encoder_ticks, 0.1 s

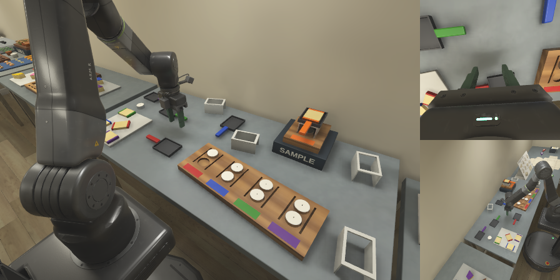R joints -28 36 98 -1 46 36, 478 150 68, 0 -1 -100, -12 -99 1, 54. Torso joints 500. Base. Camera 26 -385 512, 60 50 -62, 60 -80 -5
1725,2459,3160,2039,2574,2455,54,500,0,0,2048

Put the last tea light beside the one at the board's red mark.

1670,2487,3103,2044,2600,2506,54,500,0,0,2048
